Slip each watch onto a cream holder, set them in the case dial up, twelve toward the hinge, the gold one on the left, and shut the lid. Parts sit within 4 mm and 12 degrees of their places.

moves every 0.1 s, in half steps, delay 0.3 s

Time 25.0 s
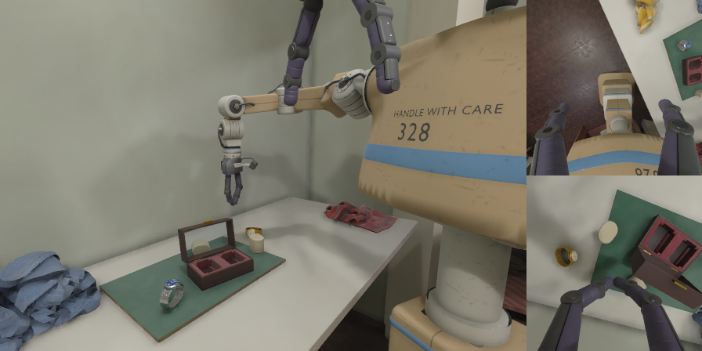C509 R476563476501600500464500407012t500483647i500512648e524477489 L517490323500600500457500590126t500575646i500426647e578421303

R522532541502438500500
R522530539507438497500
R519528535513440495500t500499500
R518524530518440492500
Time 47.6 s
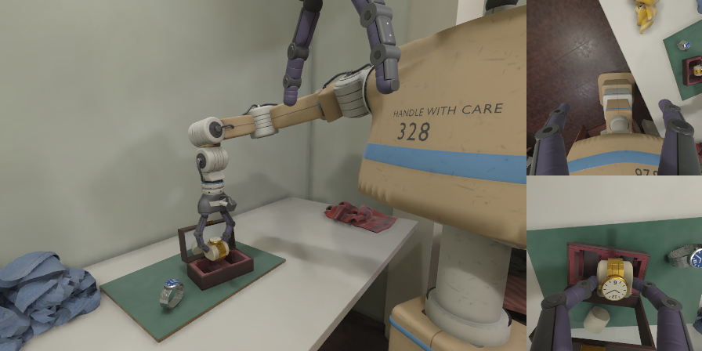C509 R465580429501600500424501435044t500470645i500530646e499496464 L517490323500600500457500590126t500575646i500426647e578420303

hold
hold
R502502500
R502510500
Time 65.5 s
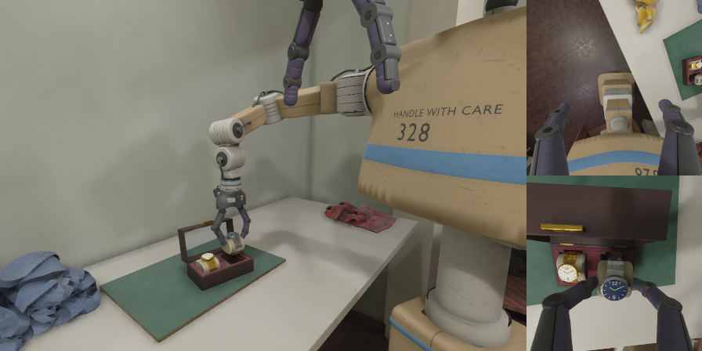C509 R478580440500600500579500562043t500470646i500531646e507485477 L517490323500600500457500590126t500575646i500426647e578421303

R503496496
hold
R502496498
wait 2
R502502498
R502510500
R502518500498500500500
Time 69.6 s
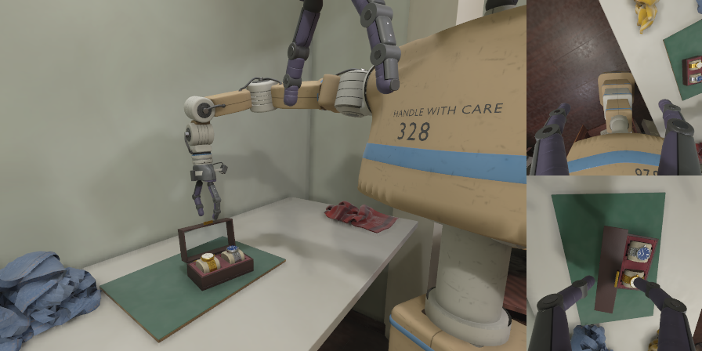C509 R457564450507599492563489423057t500463646i500537646e501477470 L517490323500600500457500590126t500575646i500426647e577421303

hold
hold
hold
hold
hold
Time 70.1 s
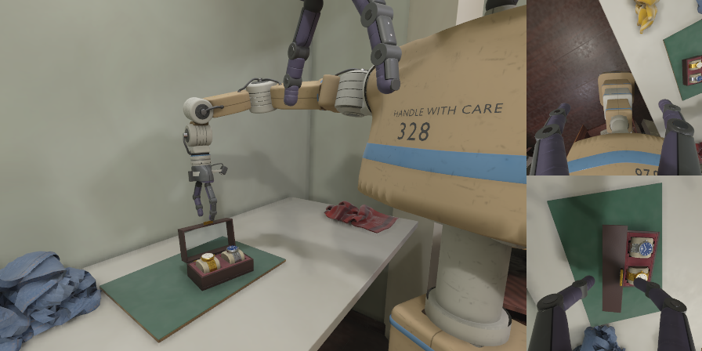C509 R457565451507599492561490422057t500463646i500537646e501477470 L517490323500600500457500590126t500575646i500426647e577420303

R505508497t500491500i500508500
R505524495
R510538492i500507500
R515542485t500498500
R525528470502500502500
R533508458507500508500
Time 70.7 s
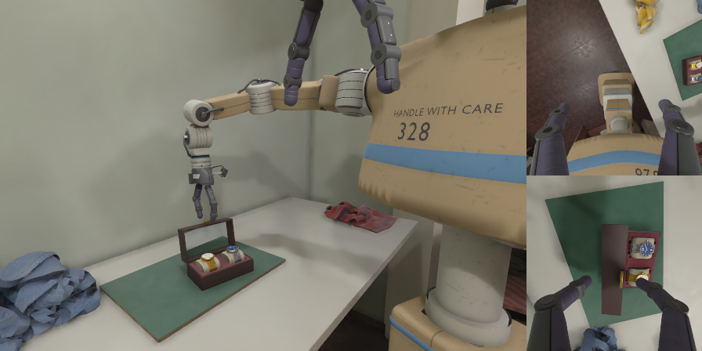C509 R457570450507599492561490422072t500455646i500543647e501479469 L517490323500600500457500590126t500575646i500426647e577421303

R541500451516500513500
R544504448523500517500
R541512449528500520500
R538522455532500523500
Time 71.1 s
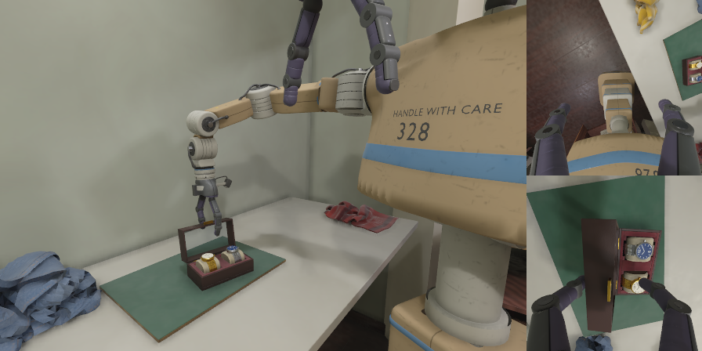C509 R463574442501600498562498421075t500453646i500545647e502481471 L517490323500600500457500590126t500575646i500426647e577420303

R533530460533500525500t500502500e451514422
R530534465533500527500e446516397
R524532474530500525500e454522388
R516528481526500520500t500500499e464522388
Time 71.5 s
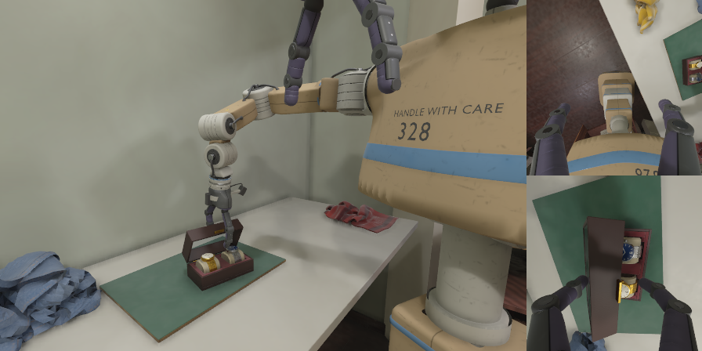C509 R470578434487597518560522423074t500454646i500545647e495483460 L517490323500600500457500590126t500575646i500426647e577421303

R511524488521500517500t500499500e477522405
R508516491516500513500e489524424
R507512495512502511500e494518441
R509510494511502508500e495512446
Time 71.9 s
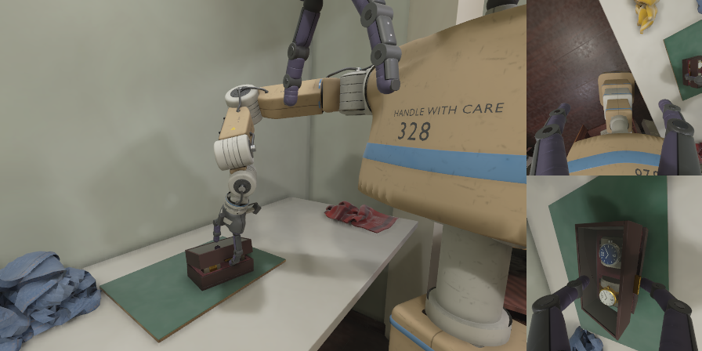C509 R473585430471588537555547431073t500455646i500545647e487487438 L517490323500600500457500590126t500575646i500426647e577420304

R513500484e499504449
R519484475e496484458
R521456476493500494500e494446489
R518432481484500487500
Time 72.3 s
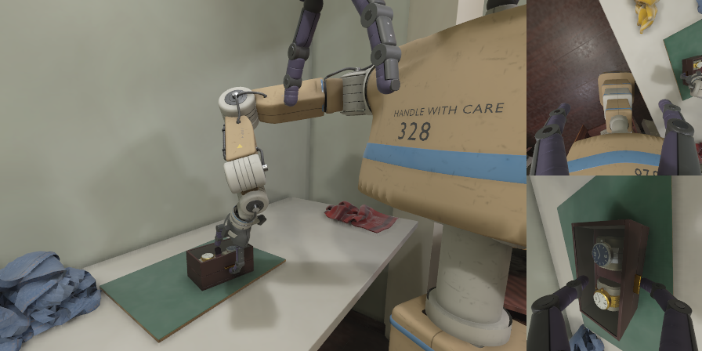C509 R474588429465582545551557435075t500454646i500545647e486490426 L517490323500600500457500590126t500575646i500426647e577421304

R512420490476500479500
R507418495468500475500
R505432497474500480500
R503448496482500488500
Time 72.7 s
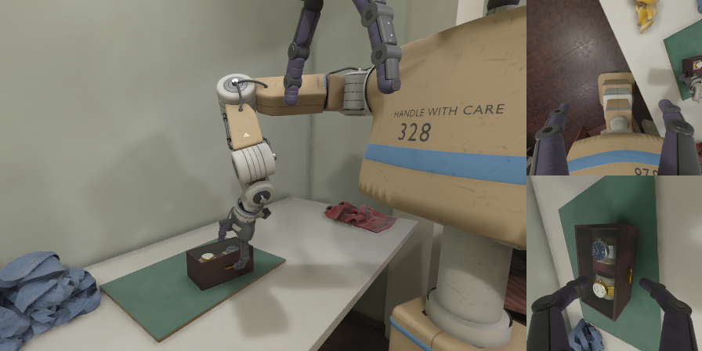C509 R478576424472589536555546430074t500454646i500545647e486476432 L517490323500600500457500590126t500575646i500426647e577421304

R503470495493500494500
R503488495498500498500
R502496498
hold
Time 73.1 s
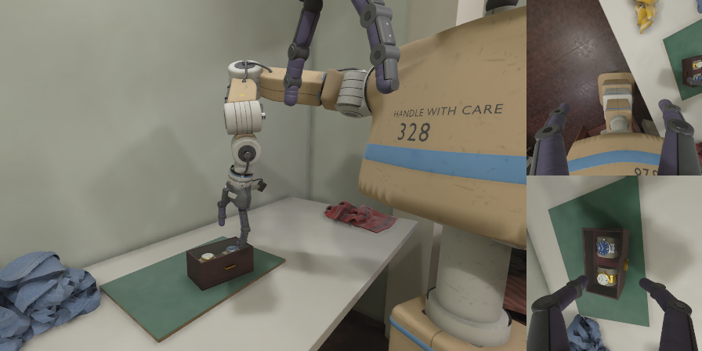C509 R478566423481595523559530425074t500454646i500545647e491468448 L517490324500600500457500590126t500575646i500426647e577421304

hold
hold
hold
hold
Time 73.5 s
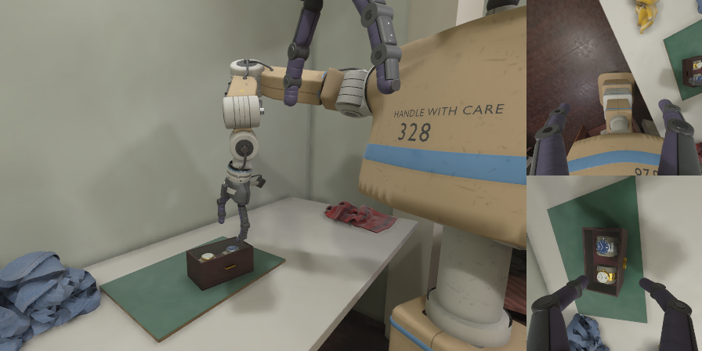C509 R478566423482596523559529425074t500454646i500545647e491468449 L517490323500600500457500590126t500575646i500426647e577421304

hold
hold
hold
hold
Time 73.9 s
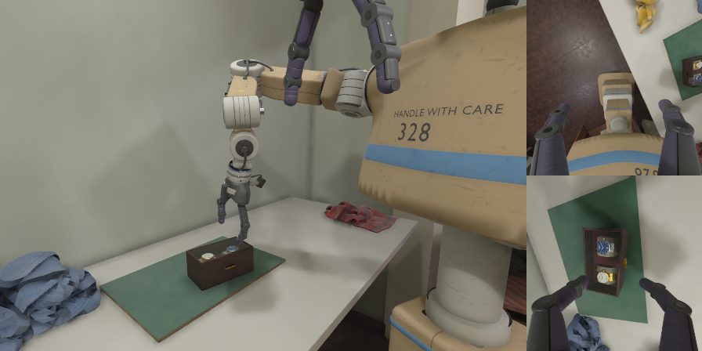C509 R479566423482596523559529425074t500454646i500545647e491468449 L517490323500600500457500590126t500575646i500426647e577421304

hold
hold
hold
hold
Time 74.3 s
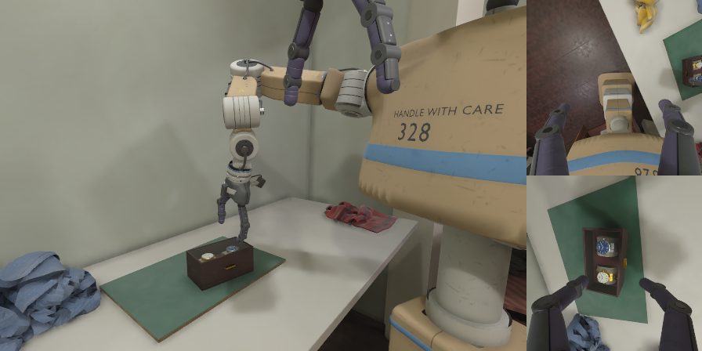C509 R479566423482596523559529425074t500454646i500545647e491468449 L517490323500600500457500590126t500575646i500426647e577421304

done
